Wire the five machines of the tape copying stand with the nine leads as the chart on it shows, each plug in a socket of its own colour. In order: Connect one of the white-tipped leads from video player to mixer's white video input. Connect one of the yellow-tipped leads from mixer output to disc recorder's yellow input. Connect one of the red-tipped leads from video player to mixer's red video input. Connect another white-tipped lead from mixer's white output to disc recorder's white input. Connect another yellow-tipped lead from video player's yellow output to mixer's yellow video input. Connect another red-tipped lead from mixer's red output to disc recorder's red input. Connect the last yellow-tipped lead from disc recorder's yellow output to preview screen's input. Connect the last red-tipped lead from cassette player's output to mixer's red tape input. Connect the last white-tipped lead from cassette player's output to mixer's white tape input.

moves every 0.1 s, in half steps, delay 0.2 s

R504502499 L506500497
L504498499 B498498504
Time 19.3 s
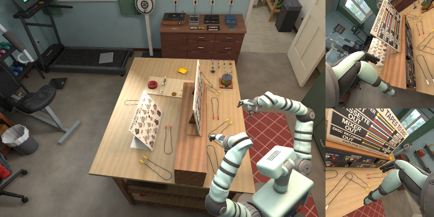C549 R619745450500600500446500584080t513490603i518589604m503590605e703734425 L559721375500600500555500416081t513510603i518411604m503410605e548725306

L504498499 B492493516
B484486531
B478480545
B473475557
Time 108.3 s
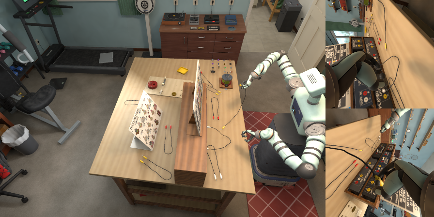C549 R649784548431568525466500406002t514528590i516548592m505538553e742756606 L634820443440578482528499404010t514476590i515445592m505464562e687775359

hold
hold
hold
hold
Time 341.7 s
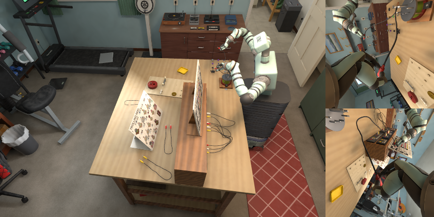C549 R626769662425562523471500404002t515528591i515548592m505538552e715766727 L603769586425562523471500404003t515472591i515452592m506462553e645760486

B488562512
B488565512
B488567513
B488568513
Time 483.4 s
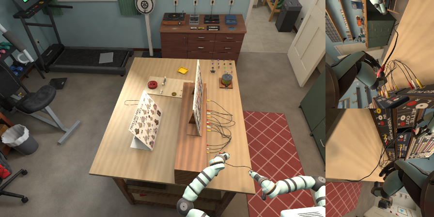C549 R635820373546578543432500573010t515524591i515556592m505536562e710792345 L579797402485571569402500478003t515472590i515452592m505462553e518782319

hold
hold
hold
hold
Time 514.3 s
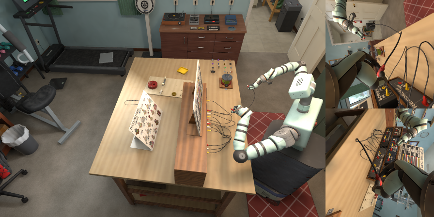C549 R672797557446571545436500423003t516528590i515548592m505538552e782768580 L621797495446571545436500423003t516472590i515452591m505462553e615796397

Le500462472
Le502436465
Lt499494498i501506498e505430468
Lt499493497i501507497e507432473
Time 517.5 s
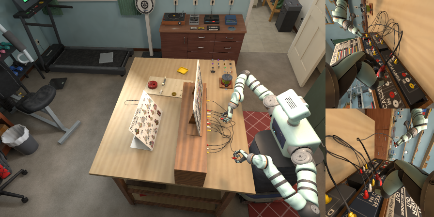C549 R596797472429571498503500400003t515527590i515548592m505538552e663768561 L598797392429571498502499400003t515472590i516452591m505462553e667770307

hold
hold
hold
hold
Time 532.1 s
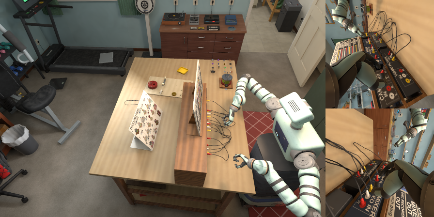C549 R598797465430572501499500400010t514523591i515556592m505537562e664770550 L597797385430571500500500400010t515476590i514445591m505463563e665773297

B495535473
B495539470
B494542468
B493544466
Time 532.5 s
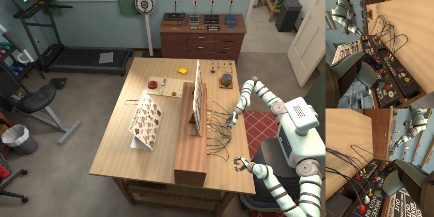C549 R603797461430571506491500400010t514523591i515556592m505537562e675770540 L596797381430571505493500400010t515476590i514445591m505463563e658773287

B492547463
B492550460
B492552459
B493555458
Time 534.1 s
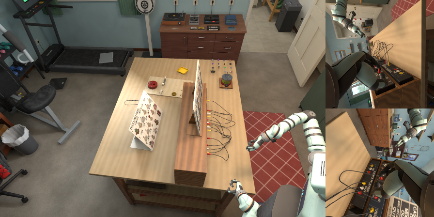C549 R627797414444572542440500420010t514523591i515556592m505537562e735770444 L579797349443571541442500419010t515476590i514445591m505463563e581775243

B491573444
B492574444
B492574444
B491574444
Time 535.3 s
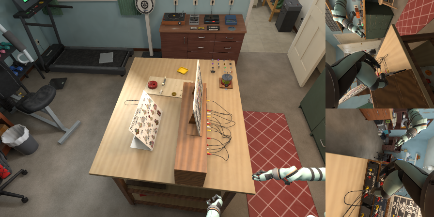C549 R625798367473572564408500460010t514523591i515556592m505537562e733770337 L551798335471571564409500459010t515476590i514445591m505463563e500775242

B491566450
B492564451
B493562453
B493559455
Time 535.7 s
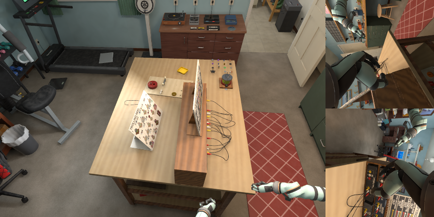C549 R619797350483571568403501475010t514523591i515556592m505537562e722769306 L541797330482571568404501474010t515476590i514445591m505463563e476774247

B492556457
B493555458
R484500507 L484506507 B494553460
B494551462
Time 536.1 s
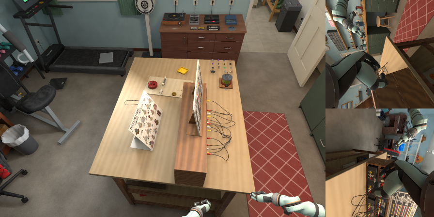C549 R615797338492571570401499489010t514523591i515556592m505537562e706770283 L535797330491571570401500488010t515476590i514445591m505463563e456775257

B494547464
B494544466
B494541468
B495538471
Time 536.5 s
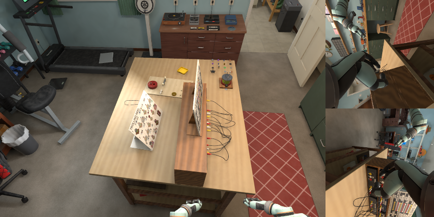C549 R605798331501572570400500501010t514523591i515556592m505537562e691771265 L525798332500571570400501500010t515476590i514445591m505463563e440775267

B495535474
B495532476
B496529478
B497525480
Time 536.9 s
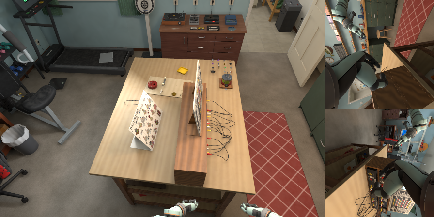C549 R599798324507572569401500511010t514523591i515556592m505537562e679771251 L520798333506571570400500509010t515476590i514445591m505463563e429775276

B497521483
B497518486
B497515489
B498512491
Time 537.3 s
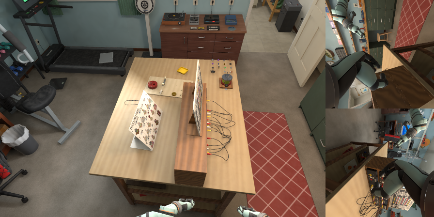C549 R595798320512572569401500517010t514523591i515556592m505537562e670771242 L516798334511571569401500515010t515476590i514445591m505463563e422775283

B499508494
B499504497
hold
hold
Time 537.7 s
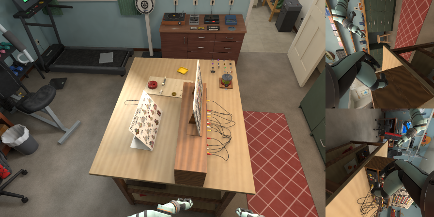C549 R593797319514572569402500520010t514523591i515556592m505537562e665771238 L514798334513571569402500518010t515476590i514445591m505463563e418775287

hold
hold
hold
B500501500
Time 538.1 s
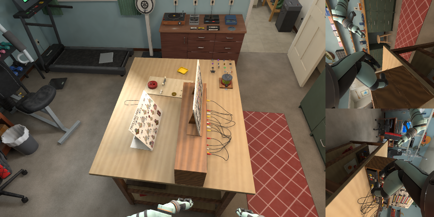C549 R593798318514572568402500520010t514523591i515556592m505537562e665771238 L515798334513571569402500518010t515476590i514445591m505463563e418775287

B500504499
B500508498
B500512498
B501517497
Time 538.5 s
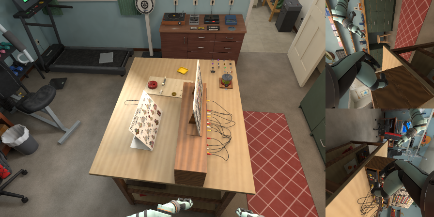C549 R593798318514572568402500520010t514523591i515556592m505537562e664771238 L514798334513571569402500518010t515476590i514445591m505463563e417775287

B501522495
B501526495
B501529494
B501533493
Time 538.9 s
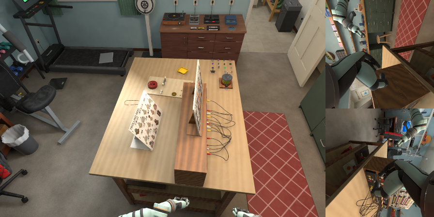C549 R587798319514572568402500521010t514523591i515556592m505537562e657771238 L509798336513571569402500519010t515476590i514445591m505463563e411775290

B501538492
B501542492
B501545491
B501549490
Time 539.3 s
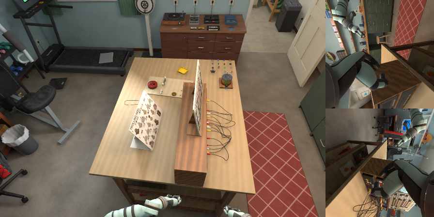C549 R575798321516572568403500523010t514523591i515556592m505537562e644771239 L497798340515571569402500521010t515476590i514445591m505463563e399775296

B502552490
B502555489
B502558488
B502560488
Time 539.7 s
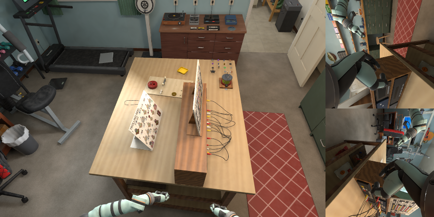C549 R557798325518572568403500526010t514523591i515556592m505537562e624771240 L480798346517571568403500524010t515476590i514445591m505463563e380775304

B502563487
B503565487
B503567487
B502569486
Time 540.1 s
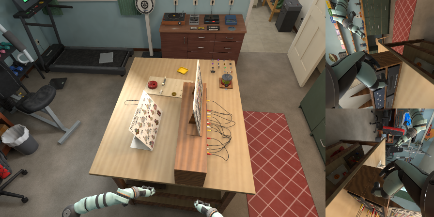C549 R536798330521572567404500529010t514523591i515556592m505537562e599771243 L459798354520571567404500528010t515476590i514445591m505463563e358775316

B502570485
B503571485
B503573486
B503573486
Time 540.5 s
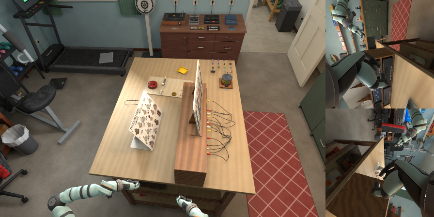C549 R511798337523572566406500534010t514523591i515556592m505537562e571771247 L436798364523571566405500532010t515476590i514445591m505463563e334775331

B503573485
B502573485
B502573485
B503573485
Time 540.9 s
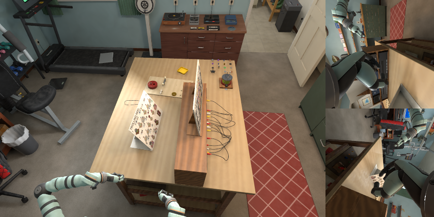C549 R485798346527572565407500538010t514523591i515556592m505537562e541771253 L411798376526571565407500536010t515476590i514445591m505463563e308775347

B503573485
B503571486
B503570486
B502569486
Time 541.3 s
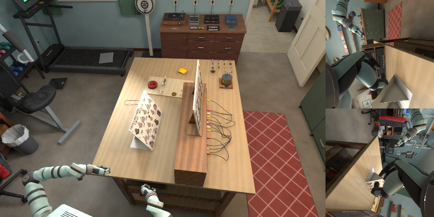C549 R460798355529572563409500542010t514523591i515556592m505537562e511771260 L388798389529571564409500541010t515476590i514445591m505463563e283775365

B502567486
B502564487
B502562488
B502560488
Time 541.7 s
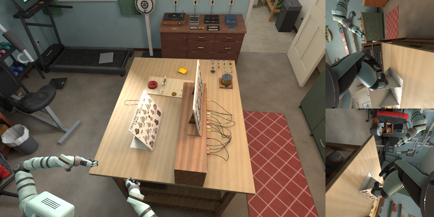C549 R437798365532572562411500546010t514523591i515556592m505537562e484771268 L366798402532571563411500545010t515476590i514445591m505463563e260775383

B502557488
B502554489
B502551490
B502548490
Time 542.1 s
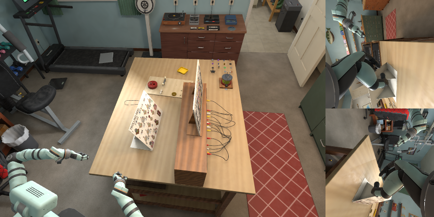C549 R417798375535572561413500549010t514523591i515556592m505537562e460771276 L347798414534571562412500548010t515476590i514445591m505463563e241775399

B502544491
B501540492
B501537493
B501533493
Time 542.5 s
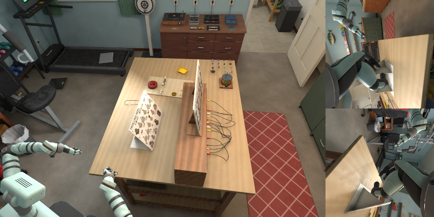C549 R401798383536572560415500552010t514523591i515556592m505537562e441771283 L332798425536571560414500551010t515476590i514445591m505463563e226775413

B501528494
B501524495
B500521496
B500516497
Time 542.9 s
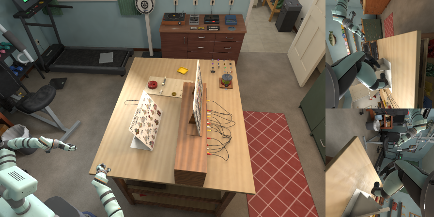C549 R390798389538572559416500554010t514523591i515556592m505537562e428771288 L322798432537571560415500552010t515476590i514445591m505463563e216775423

B500511498
B500507498
hold
hold
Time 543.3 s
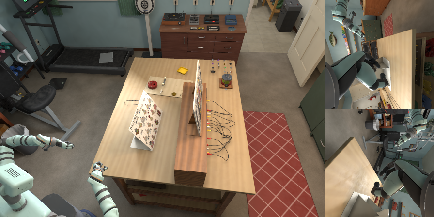C549 R385798392538572558416500555010t514523591i515556592m505537562e422771291 L317798436538571559415500553010t515476590i514445591m505463563e211775427

hold
hold
hold
hold
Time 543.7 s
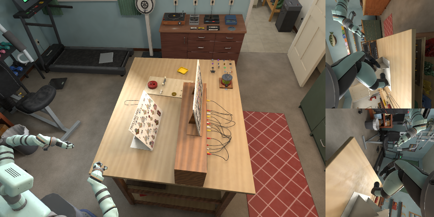C549 R385798392538572558416500555010t514523591i515556592m505537562e421771291 L318798436538571559415500553010t515476590i514445591m505463563e210775428

B501502499
B502505497
B504508495
B506512494
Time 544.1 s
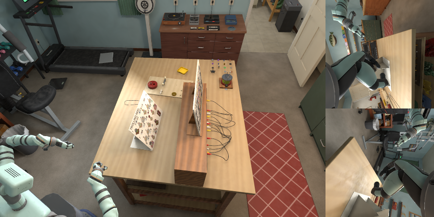C549 R385798392538572558416500555010t514523591i515556592m505537562e421771291 L318798436538571559416500554010t515476590i514445591m505463563e210775428

B508516492
B510519490
B511522488
B513525487
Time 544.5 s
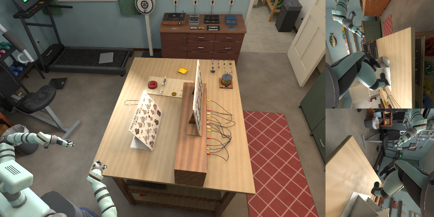C549 R384798395539572558418500557010t514523591i515556592m505537562e418771293 L317798440539571559417500555010t515476590i514445591m505463563e210775435

B515529485
B516532483
B517534481
B519537480
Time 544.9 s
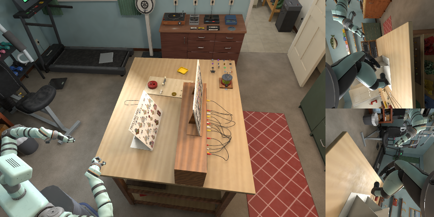C549 R381798402542572556420500560010t514523591i515556592m505537562e411771299 L317798450541571557419500559010t515476590i514445591m505463563e209775449

B521541479
B522543477
B524545475
B525548474
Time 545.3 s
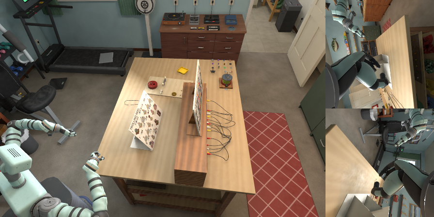C549 R377798412545572553424500565010t514523591i515556592m505537562e401771307 L316798464545571554423500563010t515476590i514445591m505463563e208775469

B526551473
B527553472
B529554471
B530556470
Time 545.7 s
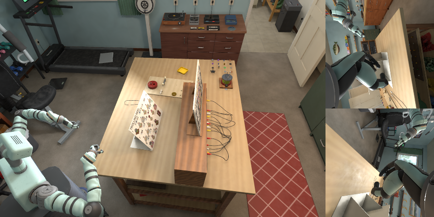C549 R373798425549572549429500571010t514523591i515556592m505537562e388771319 L317798482549571551428500569010t515476590i514445591m505463563e210775496

B530558469
B531560468
B532561467
B533562466
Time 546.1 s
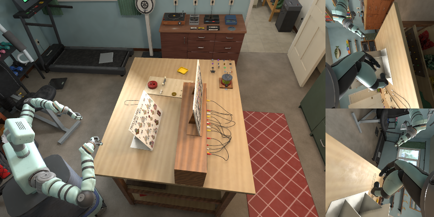C549 R370798441554572545436500577010t514523591i515556592m505537562e375771334 L319798503553571546435500576010t515476590i514445591m505463563e214775527

B534563466
B534564466
B534564465
B535565465
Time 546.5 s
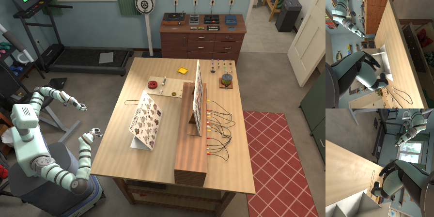C549 R369798459558572539445500583010t514523591i515556592m505537562e363771352 L324798526558571540443500582010t515476590i514445591m505463563e223775560

B535566465
B535565464
B535565464
B534565465
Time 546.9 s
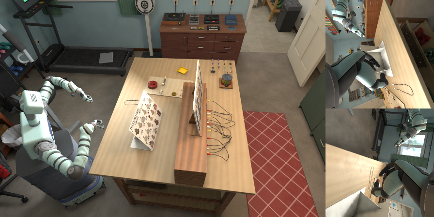C549 R369798478562572532454500589010t514523591i515556592m505537562e351771372 L332798549562571533452500588010t515476590i514445591m505463563e235775595

B534565465
B534564466
B534564466
B533563466
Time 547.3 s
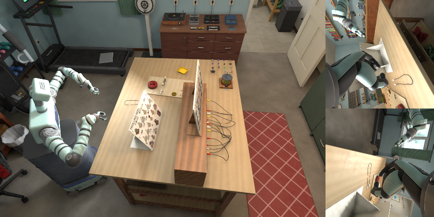C549 R372798497565572525464500593010t514523591i515556592m505537562e342771393 L343798572565571526463500593010t515476590i514445591m505463563e251775627

B533561467
B532560468
B531558468
B530557469
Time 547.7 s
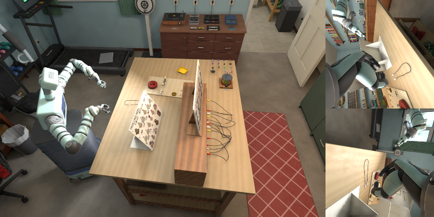C549 R376798515567572518474500597010t514523591i515556592m505537562e336771415 L355798592568571519472500596010t515476590i514445591m505463563e270775657

B529555471
B528553471
B527551472
B525549474
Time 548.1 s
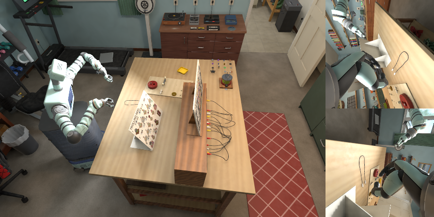C549 R382798531569572511483500599010t514523591i515556592m505537562e332771435 L368798610569571513482500598010t515476590i514445591m505463563e290775682

B524547475
B523544476
B521541478
B520539479
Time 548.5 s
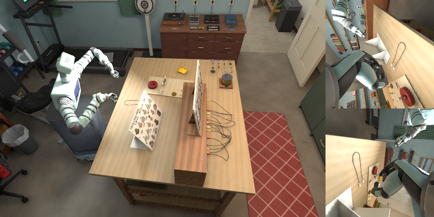C549 R388798544570572506492500600010t514523591i515556592m505537562e330771452 L381798623570571507490500600010t515476590i514445591m505463563e309775703

B519536481
B517533483
B515530484
B513527485
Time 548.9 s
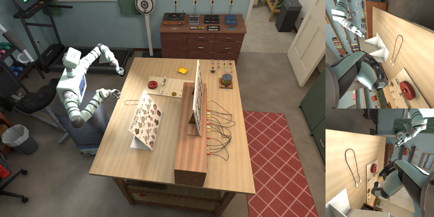C549 R393798553570572501498500600010t514523591i515556592m505537562e330771466 L392798634570571502497500600010t515476590i514445591m505463563e325775717

B512524487
B510520489
B508516491
B507513493
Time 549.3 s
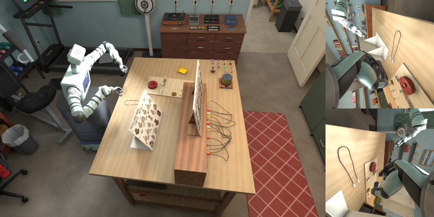C549 R397798560570572498503500600010t514523591i515556592m505537562e330771476 L400798640570571499501500600010t515476590i514445591m505463563e336775727

B505510495
B503507497
hold
hold
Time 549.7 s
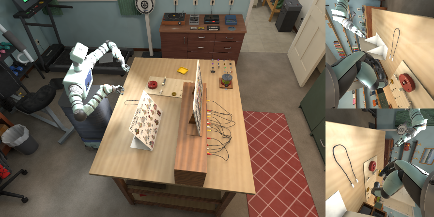C549 R400798563570572496505500600010t514523591i515556592m505537562e330771480 L404798643570571497504500600010t515476590i514445591m505463563e343775732

hold
hold
hold
hold
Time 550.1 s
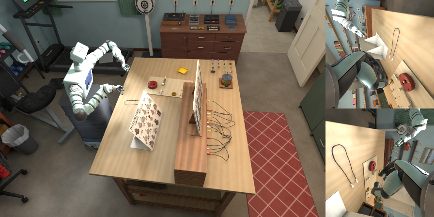C549 R400798564570572496505500600010t514523591i515556592m505537562e330771481 L404798644570571497504500600010t515476590i514445591m505463563e343775732

hold
hold
hold
B501502493
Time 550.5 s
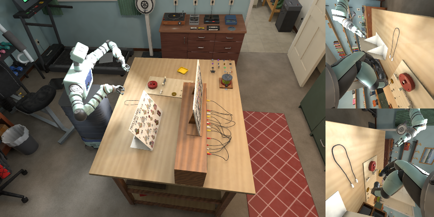C549 R400798564570572496505500600010t514523591i515556592m505537562e330771481 L404798644570571497504500600010t515476590i514445591m505463563e343775732

B503507479
B506512466
B506513465
B504509476
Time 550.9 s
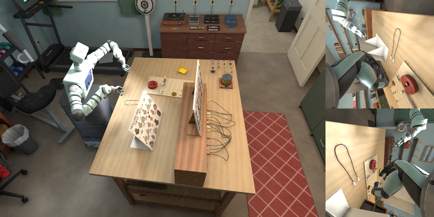C549 R398798560570572493510500600010t514523591i515556592m505537562e327771481 L406798640570571494508500600010t515476590i514445591m505463563e347775731

hold
hold
hold
hold
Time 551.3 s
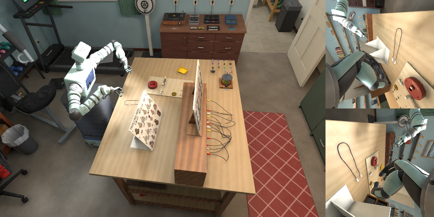C549 R398798557569572489515500599010t514523591i515556592m505537562e320771481 L410798636569571490514500599010t515476590i514445591m505463563e358775730

hold
hold
hold
hold
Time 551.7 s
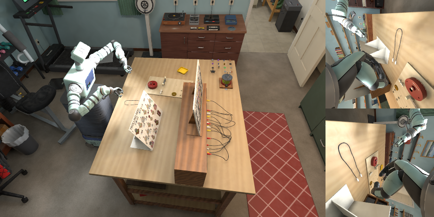C549 R397798556569572489515500599010t514523591i515556592m505537562e320771481 L410798636570571490514500599010t515476590i514445591m505463563e358775730

hold
R501502493500504500500 L504502493
R507508482500508500500 L511508483501500501500
R516518468500514503500 L524516468500500503500
